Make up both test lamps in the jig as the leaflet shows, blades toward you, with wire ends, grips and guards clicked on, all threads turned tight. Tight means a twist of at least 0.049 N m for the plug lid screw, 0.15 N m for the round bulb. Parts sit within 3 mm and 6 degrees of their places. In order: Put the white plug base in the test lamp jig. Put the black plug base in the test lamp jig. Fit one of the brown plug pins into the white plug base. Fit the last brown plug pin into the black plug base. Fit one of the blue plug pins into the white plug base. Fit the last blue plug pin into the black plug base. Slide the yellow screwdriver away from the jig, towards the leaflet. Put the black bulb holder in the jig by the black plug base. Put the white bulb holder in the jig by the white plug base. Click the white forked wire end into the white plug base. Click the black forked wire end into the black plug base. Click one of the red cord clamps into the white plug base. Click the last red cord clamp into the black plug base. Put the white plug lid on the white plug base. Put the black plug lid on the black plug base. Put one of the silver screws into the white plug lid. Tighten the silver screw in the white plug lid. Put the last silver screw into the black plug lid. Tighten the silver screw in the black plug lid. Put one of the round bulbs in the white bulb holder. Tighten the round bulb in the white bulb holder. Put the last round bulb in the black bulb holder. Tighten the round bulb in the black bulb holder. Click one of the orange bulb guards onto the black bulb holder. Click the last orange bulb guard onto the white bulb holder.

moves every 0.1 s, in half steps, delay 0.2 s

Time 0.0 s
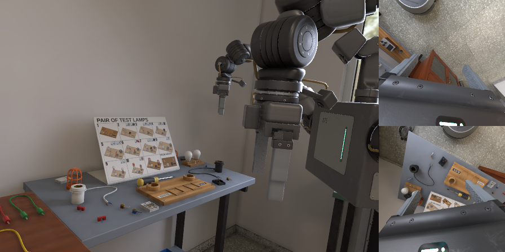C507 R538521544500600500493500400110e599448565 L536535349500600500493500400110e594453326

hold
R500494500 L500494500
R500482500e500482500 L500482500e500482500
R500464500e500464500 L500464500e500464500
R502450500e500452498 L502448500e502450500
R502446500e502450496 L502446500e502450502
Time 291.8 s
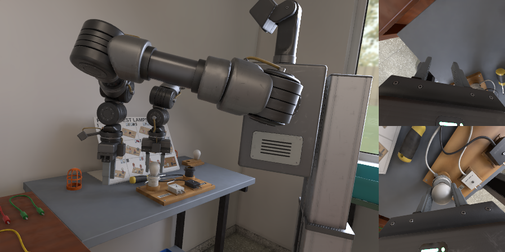C507 R473582496500600500599500513043e498479541 L444577447500600500496500600050e452483391

R500500500500538500500
R500500500500542500500
R500500500500544500500
R500500500500546502500
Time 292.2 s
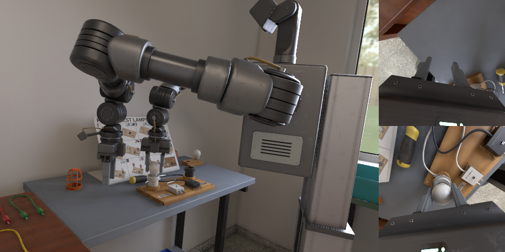C507 R473581496500600500600500495043e498480542 L444577447500600500496500600050e452483391

R500500500500546502500e501504506
R500500500500544500500
R498500500500544500500
R498500500500544500500
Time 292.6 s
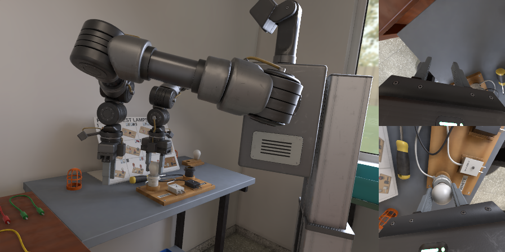C507 R473582496500600500593500464043e498481543 L444577447500600500496500600050e452483391

R500500500500544502500
R500500500500544502500
R500500500500544500500
R498500500500544500500e500504502
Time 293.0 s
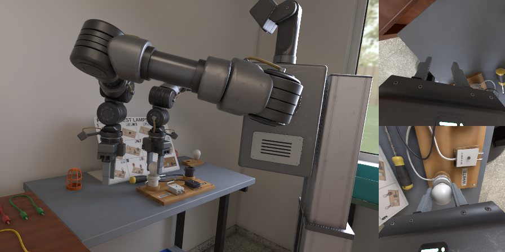C507 R473582496500600500578500438043e498483544 L444577447500600500496500600050e452483391

R498500500500544500500
R498500500500544502500
R500500502500544502500
R500500502500544502500
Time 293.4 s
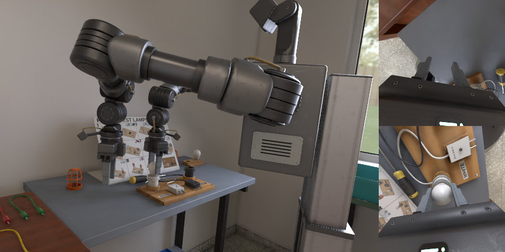C507 R473582496500600500556500417043e498485545 L444576447500600500496500600050e452483391

R498500502500538500500
R500500500500486500500
hold
hold
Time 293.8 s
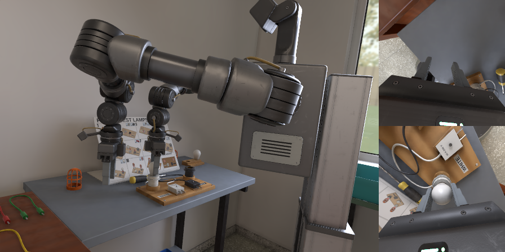C507 R473582496500600499533499406043e498487546 L444576447500600500496500600050e452483391

hold
hold
R500500500500500500513
hold
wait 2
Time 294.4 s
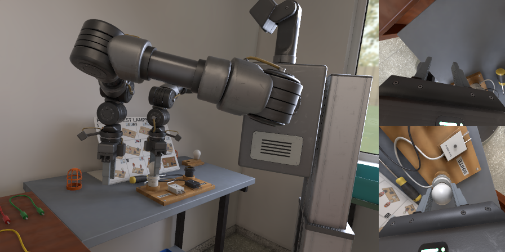C507 R473582496500600499545500411043e498486546 L444577447500600500496500600050e452483391

hold
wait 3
R502470500500500500505
R502440502
R505410511500494500500e521430513
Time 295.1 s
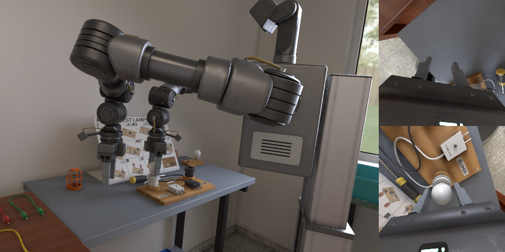C507 R473581496500600500545500411056e498487546 L444577447500600500496500600050e452483391

R511402528500486500500e531422524
R523420559500478500500
R533452589500474498500
R541484610500470498500
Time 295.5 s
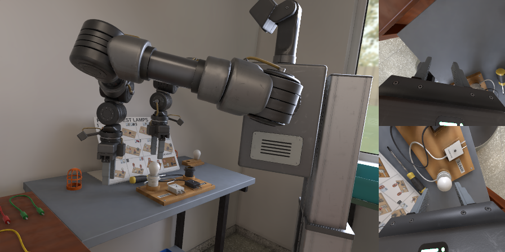C507 R475564499499600500550500413061e502475549 L444577447500600500496500600050e452483391

R542500616500468500500
R542508614500468500500e570498587
R542508612502468498500
R543506610502470498500
